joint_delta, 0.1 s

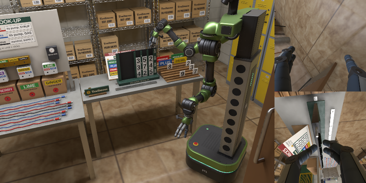R joints -17 54 84 -16 -96 -127, 744 -3 1080, 21 37 -90, -83 55 4, 14, tips 0 -16 146, 12 15 147, -12 15 147. L joints 90 -17 121 0 -107 -1, 86 562 693, 1 59 -81, -2 -81 -59, 126, tips 0 75 145, 12 -74 147, -12 -74 147. Torso joints 501. Base. Camera -478 1674 1760, 56 -66 -49, -78 -62 -6

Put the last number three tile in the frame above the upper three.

R514517540512451478504t500498500i500503500m500502500 B500500500
